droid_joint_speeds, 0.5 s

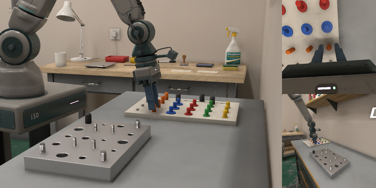R joints -25 25 -10 125 9 20 0, 486 117 39, 18 2 -98, 15 -99 0, 31. Torso joints 514. Camera 941 -878 315, -44 87 -22, 89 45 0

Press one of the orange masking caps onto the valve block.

[-0.01, -0.01, -0.01, 0.00, -0.01, 0.01, 0.01, 1.00, 0.000]
